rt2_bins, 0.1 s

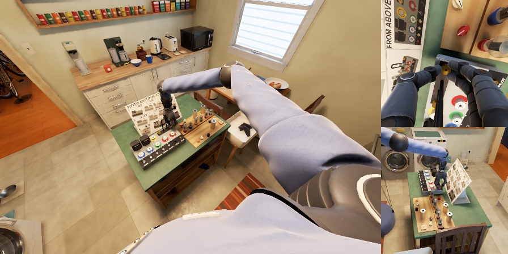R 888 -68 928, 0 -1 -100, -83 -55 0, 11, tips 0 -17 176, 15 17 178, -15 16 178. Base. Head -17 49. Camera 150 -12 1736, 62 -20 -76, -29 -96 1

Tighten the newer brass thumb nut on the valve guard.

0 128 128 128 129 128 89 255 128 128 128 128 128 128 128 128 128 128 128 128 128 128
